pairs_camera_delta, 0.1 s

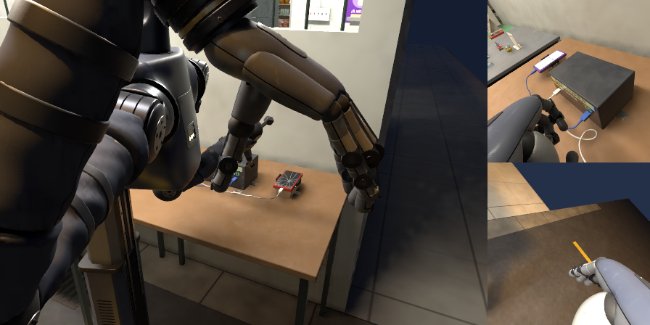R 38 18 296, -2 91 41, 100 4 -5, 96, tips 15 -12 123, 21 106 124, 4 106 125, -13 107 122, -28 104 102. L 0 11 1242, 20 79 58, 70 30 -65, 17, tips 17 -25 107, 17 -69 108, 6 -43 74, -10 -40 66, -21 -39 59. Base. Camera 675, 2 -91 -41

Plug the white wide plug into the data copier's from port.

done
